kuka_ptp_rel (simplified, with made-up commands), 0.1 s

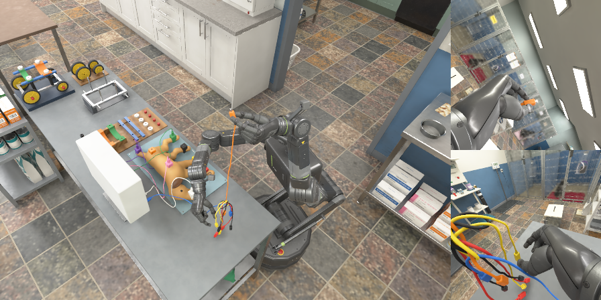R joints 106 12 -71 69 -76 57 -141, 574 142 198, -38 59 -71, 84 54 0, 17, tips 15 25 124, 15 70 126, 7 44 74, -10 40 66, -22 39 60. L joints 154 14 -46 46 41 -70 121, 510 156 816, 71 -64 30, -67 -74 0, 0, tips 14 -38 124, 16 -60 126, 7 -45 63, -10 -43 56, -22 -42 51. Torso joints 150. Base. Camera 852 729 1446, -31 -57 -76, -90 43 5

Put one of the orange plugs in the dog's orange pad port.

R: PTP_REL {A1 -0.42, A2 -0.30, A3 -0.45, A4 0.51, A5 -0.67, A6 -0.78, A7 0.64}
R: GRIP(17.0)
